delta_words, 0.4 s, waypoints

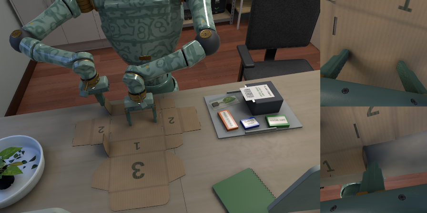R -309 699 735, 9 100 1, -99 9 -10, 0. L -137 744 656, 2 99 -17, -99 0 -11, 94. Base. Camera 1510, -6 71 70, 100 8 0

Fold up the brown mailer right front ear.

R right 55 down 19 away 4 tipaway 0 L right 1 down 12 cw 1 open 1 B500500500
